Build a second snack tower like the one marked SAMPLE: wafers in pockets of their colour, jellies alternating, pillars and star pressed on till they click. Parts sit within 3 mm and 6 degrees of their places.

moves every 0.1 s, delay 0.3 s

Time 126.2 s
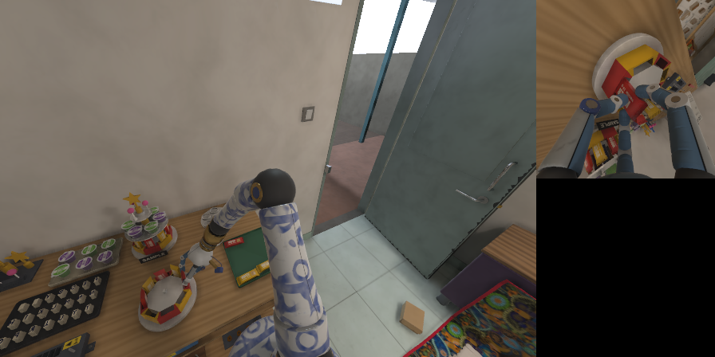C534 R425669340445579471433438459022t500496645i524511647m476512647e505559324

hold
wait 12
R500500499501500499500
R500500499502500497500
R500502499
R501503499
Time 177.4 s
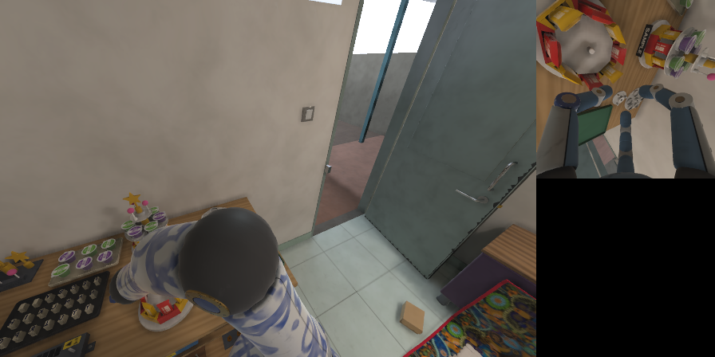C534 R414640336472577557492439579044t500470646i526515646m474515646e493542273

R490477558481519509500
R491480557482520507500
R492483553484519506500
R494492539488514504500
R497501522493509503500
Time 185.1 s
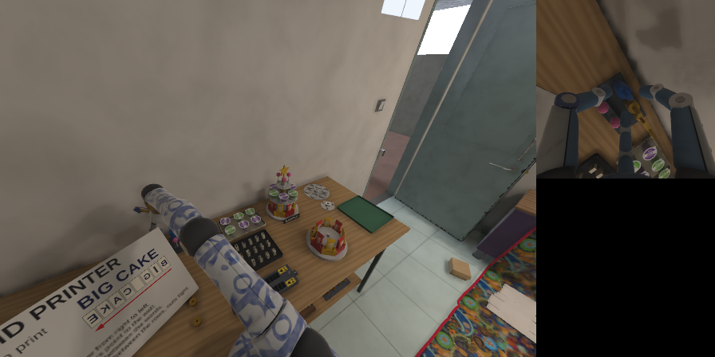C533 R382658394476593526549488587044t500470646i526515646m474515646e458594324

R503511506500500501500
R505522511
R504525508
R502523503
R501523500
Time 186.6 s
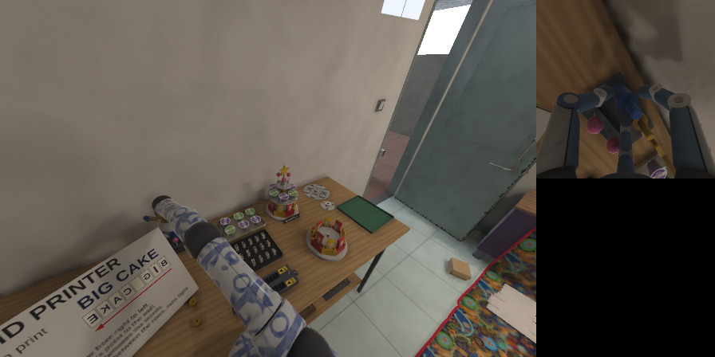C533 R383674398475593526549489587038t500473646i524514646m476514646e457601327

Rt500504500i496498500m503498500
Rt500499500i499499500m504498500
Rt500499500i501500500m504498500
Rt500505498i494496497m505497498
Rt500514494i484491492m514492492
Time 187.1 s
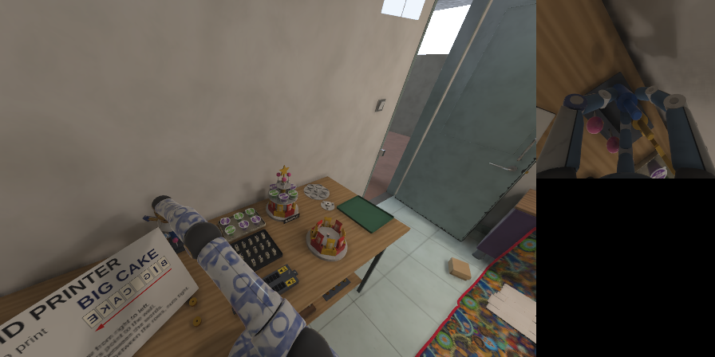C533 R383674398475593526549489587029t500478647i520512647m481511646e457601327

Rt500517493i480488490m518489490
Ri482489491m517490490
hold
hold
R500493500
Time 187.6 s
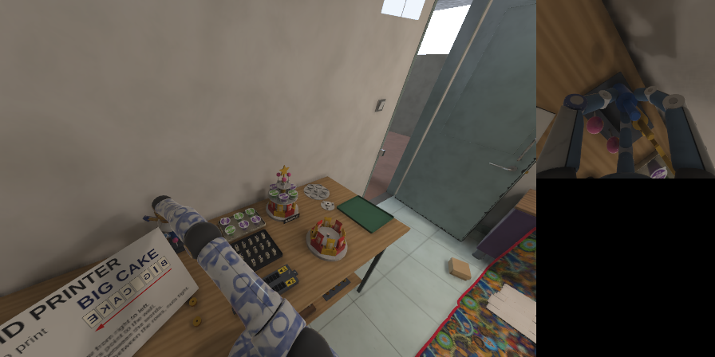C533 R383674398475593526549489587025t500479646i518511646m483510646e457601327

R500484500
R502469500
R507457500
R521453500
R536458499t500516493i481489490m518489490
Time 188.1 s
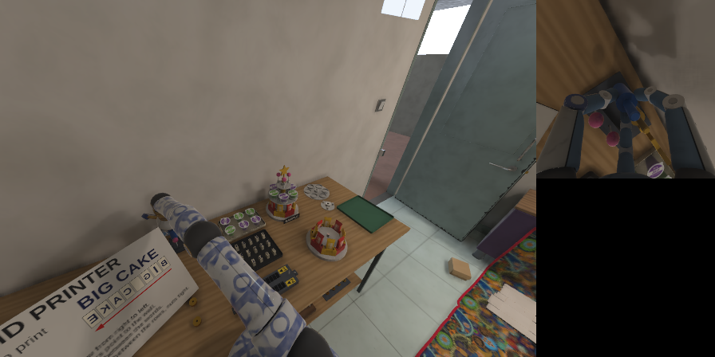C533 R383669398475593526549489587025t500480646i518511646m483510646e458600327

R551471499
R561485498499499499500t500518491i479488488m520487487
R566492498t500520490i477486486m522486485
R567495498t500521489i476485485m524485484
R567497498
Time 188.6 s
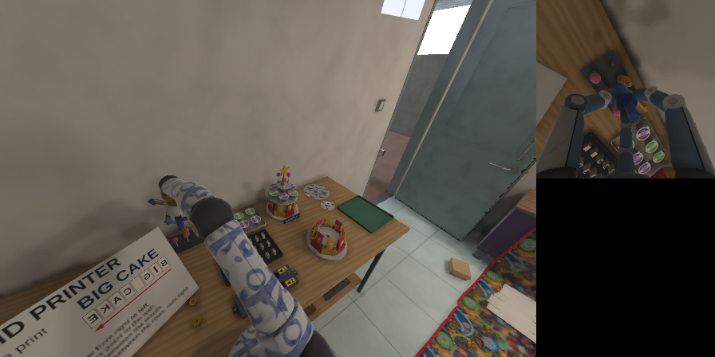C533 R401650397474593527549488587025t500480646i518511646m483510646e468576324

R567497499498499499500
R566497499
R567497499
R566496498
R567496499499499499500
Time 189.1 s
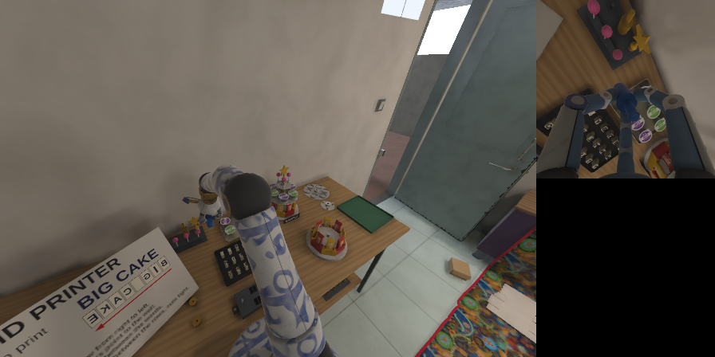C533 R437647396474593526547489587024t500480646i518511645m483510646e490557319

R567497499
R567497499
R566497499498500499500
R566497499
R566497499499499499500
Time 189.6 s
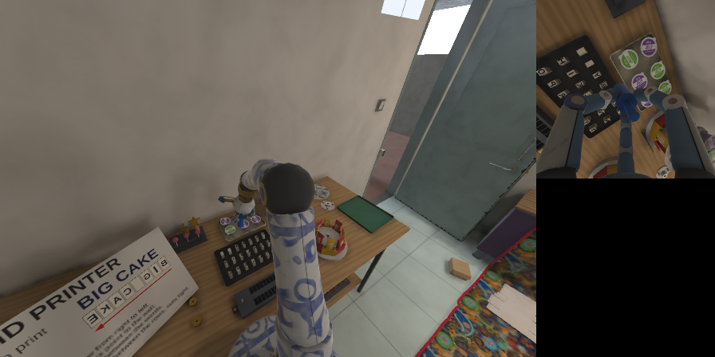C533 R472646395474593525546489588024t500480646i518511645m483510646e509548313

R567496499
R566497498
R565497498499500499500
R566497499t500519491i479487488m521486487e524504502
R566497499499499499500t500521489i476486486m523485485
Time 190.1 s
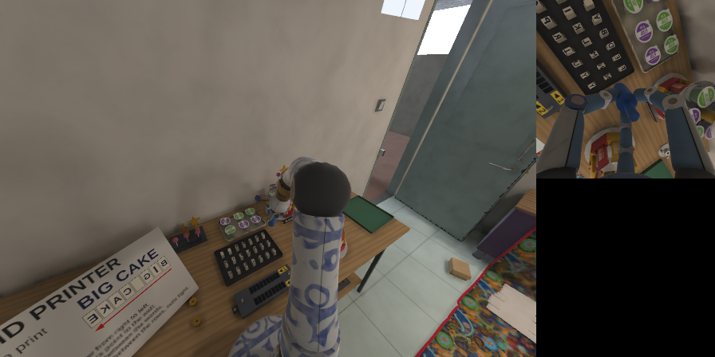C533 R509644395475594524545490589024t500480646i518511645m483510646e522546310

R567497499t500519490i479487488m520487487
R565498499t500516493i483489491m517488490
R564500499t500518491i480488489m520487488
R561505498t499515493i484490492m516489491
R553519498499500499500
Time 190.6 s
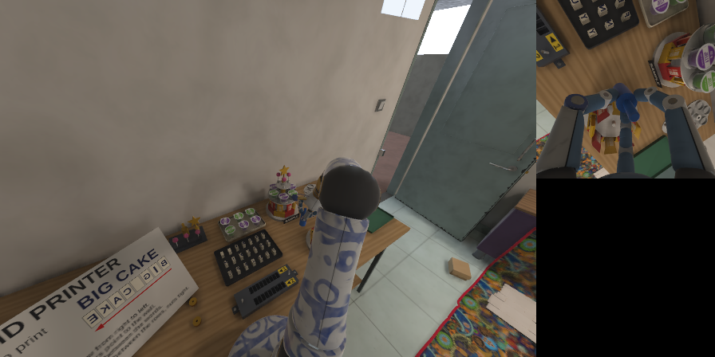C533 R545642394476594522544490589024t500480646i518511646m483510646e535548311

R540531499
R522531500t499517492i481488490m519488489
R508523500t499519490i479487488m521487487
R501512500t499521489i477485486m523485485
R499504500t499519490i480487488m521487487
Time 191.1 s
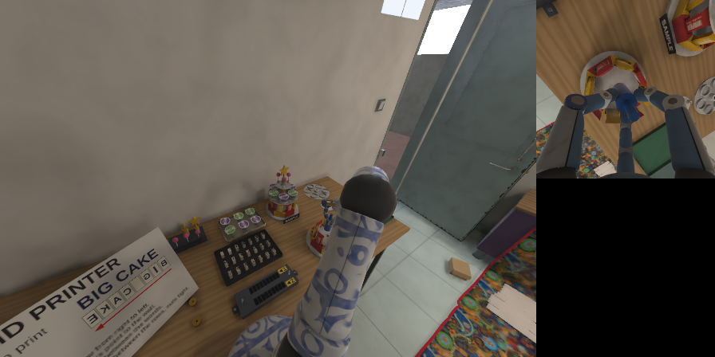C533 R572651393476595521544491590025t500480646i518511646m483510646e548556317

Rt499515493i484490492m516489491
Rt499515493
Rt499515493
R501501502499499499500t499515493i484489492
R503504503498499498500
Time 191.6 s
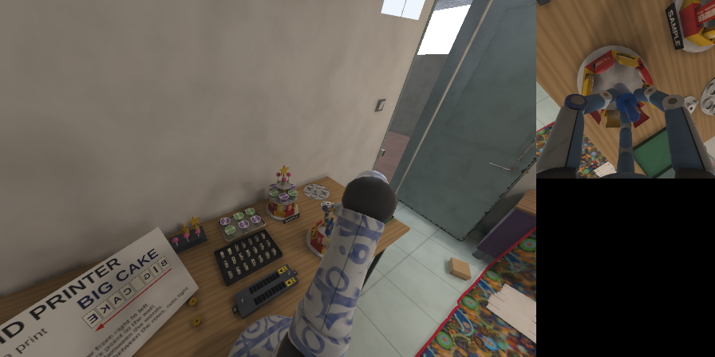C533 R573656393476595521544491589025t500480646i518511646m483510646e551559319

R502505502
R501504501
R500505500
R500508500
R500512500
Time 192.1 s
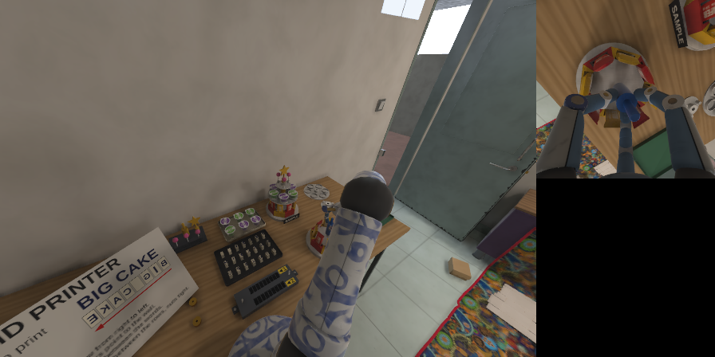C533 R574658394478596519543492590025t500480646i518511646m483510646e550560321

R500515500
R499514500
R499511499
R500512500t499517492i481487490m518488489
Rt500518491i477486486m521487487
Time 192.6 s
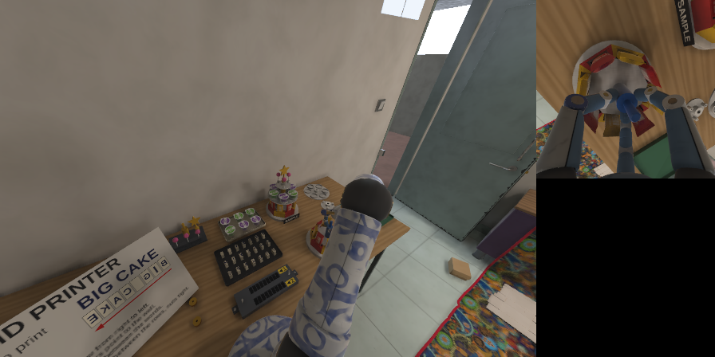C533 R574663394478595520543491590025t500480646i518511646m483510646e552562323

Rt500520490i475485484m522486485
hold
R499508501
R499502501m522485486
R500497501
R500496501
hold
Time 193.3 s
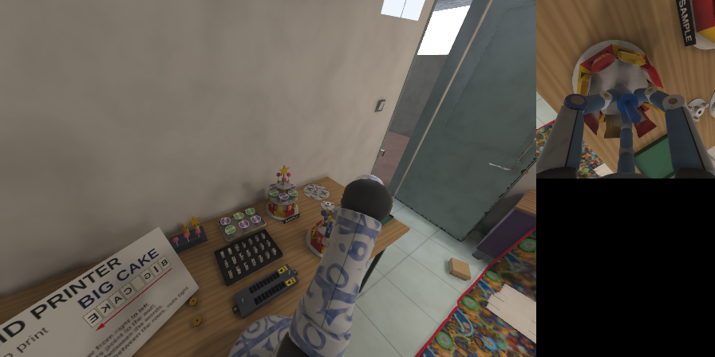C533 R574664395478595520543491590024t500481645i518511645m484511644e552562323

R500497500
hold
Rt500516493i482489490m518489490
Rt500505498i493496497m507496497
Rt500499500i501500500m499500500
Rt500499500i501500500m499501500
Rt500499499i501501499m499501499
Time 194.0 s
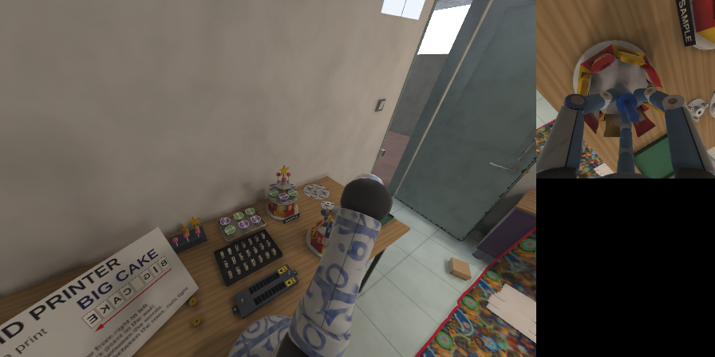C533 R574663394478596519543492590025t500480646i518511646m483511645e552562322

Rt500499499i502501499m499501499
Rt500494500i505503500m495503500
Rt500493501i506503501m494503501
Ri504502501
Rm497501501
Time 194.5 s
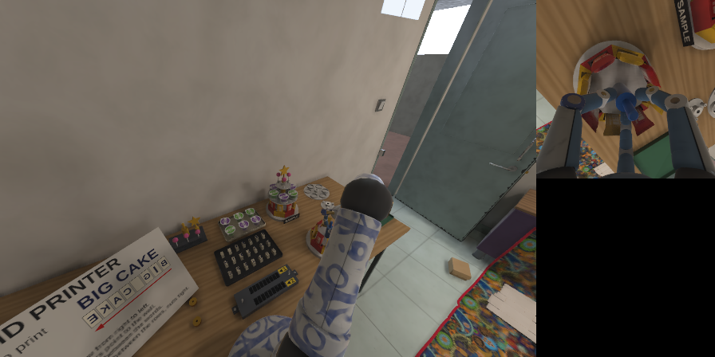C533 R574662394478596520543491590031t500477646i520513645m481512645e551562322

Ri501500500
Ri501500500
Rm499500500
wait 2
R500495500
R500489500
R500484500
R500481501t500503500i498498500m502499500
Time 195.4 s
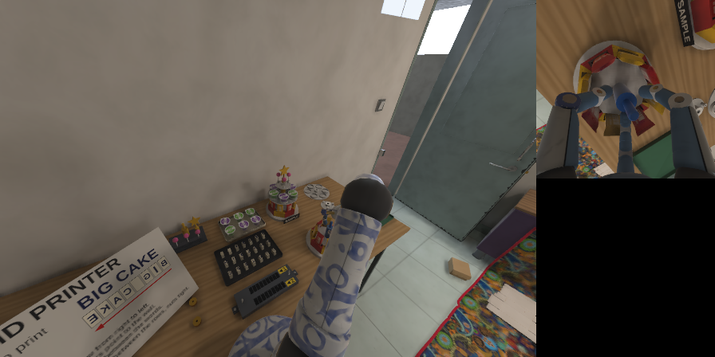C533 R574662394478596520543492590043t500470647i526515646m474515646e552562322

R500480501t500509500i493496500m507496500
R499481501t500512500i490494500m510494500
R496480504498500498500t500503500i498499500m502499500
R493481509497500496500t500509496i489494495m511494495
R487488517495500493500t500503500i498499500m502499500
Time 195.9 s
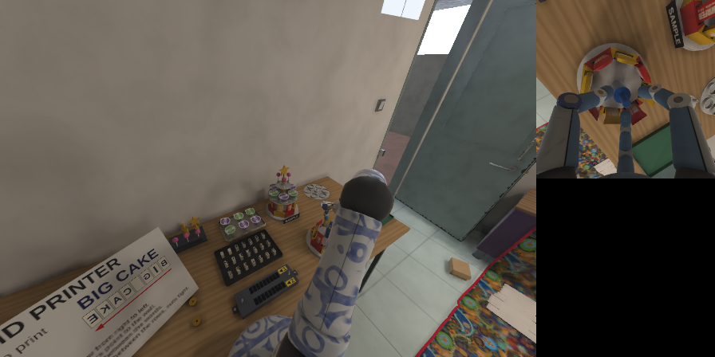C533 R574654394478596520543491590038t500474647i524514647m476514646e550559320

R483497522493500491500i498498501m502499501
R483514521493500490500t500499501i500500501m500500501
R487528516495500492500t500512494i485491492m515491492
R493529510497500495500t500500501i499500500m501499500
R497522504t500503499i496498499m504498499
